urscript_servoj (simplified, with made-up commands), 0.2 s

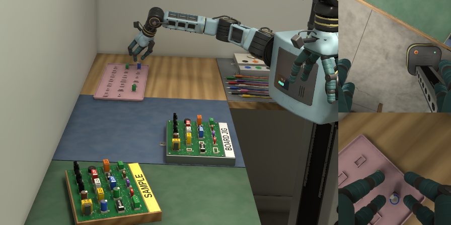R joints 112 101 -103 72 -117 74 -45, 336 -785 62, 16 -47 -87, -95 -31 -1, 24, tips 19 -20 131, 19 20 131, -19 20 131, -19 -20 131. L joints 169 47 -146 73 -51 115 -81, 403 401 355, 0 0 -100, 0 -100 0, 112, tips 19 66 131, 19 -66 131, -19 -66 131, -19 66 131. Torso joints 632. Base. Camera 1200 1217 755, -42 -81 -40, -90 44 5
right: servoj([1.9474, 1.7644, -1.8034, 1.2572, -2.0352, 1.2965, -0.7852])
right: rq_move(200)
right: set_thumb([0.019, -0.020, 0.131])
right: set_index([0.019, 0.020, 0.131])
right: set_middle([-0.019, 0.020, 0.131])
right: set_ring([-0.019, -0.020, 0.131])
left: servoj([2.9425, 0.8120, -2.5542, 1.2664, -0.8838, 2.0051, -1.4085])
left: rq_move(0)
left: set_thumb([0.019, 0.066, 0.131])
left: set_index([0.019, -0.066, 0.131])
left: set_middle([-0.019, -0.066, 0.131])
left: set_ring([-0.019, 0.066, 0.131])
set_torso([0.632])
set_base([0.000, 0.000, 0.0000])

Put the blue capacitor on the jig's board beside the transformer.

right: servoj([1.9475, 1.7672, -1.7998, 1.2650, -2.0376, 1.3016, -0.7826])
right: rq_move(199)
right: set_middle([-0.019, 0.019, 0.131])
set_base([0.000, 0.000, 0.0001])
